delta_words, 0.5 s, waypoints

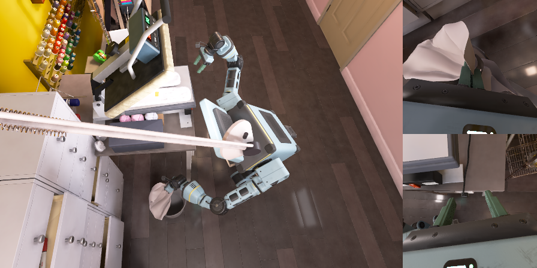R 33 1069 1039, -50 85 -16, -31 0 95, 62. L -163 1633 426, -48 88 4, 47 22 86, 2. Camera 1986, 5 88 47, 100 -5 0

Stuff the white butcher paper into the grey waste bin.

R right 0 L left 15 down 88 near 10 tipaway 5 ccw 7 tipleft 6 close 2
